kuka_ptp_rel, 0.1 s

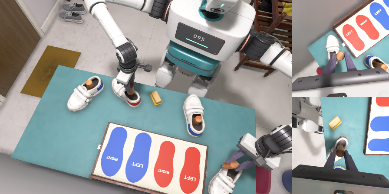R joints 126 46 -121 117 -69 77 147, 397 -200 153, 0 0 -100, 100 9 0, 32. L joints 107 69 -98 103 92 -79 21, 511 354 170, 30 -8 -95, -23 -97 0, 32. Torso joints 302. Base. Camera 743 40 961, -38 -16 -91, -47 88 3

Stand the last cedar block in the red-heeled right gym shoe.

R: PTP_REL {A1 0.15, A2 -0.01, A3 0.11, A4 -0.13, A5 0.22, A6 0.21, A7 -0.11}
R: GRIP(0.3)
L: PTP_REL {A1 0.96, A2 0.68, A3 -1.72, A4 -1.83, A5 0.73, A6 0.74, A7 -3.04}
L: GRIP(0.3)
SET_torso({t1 -1.8})
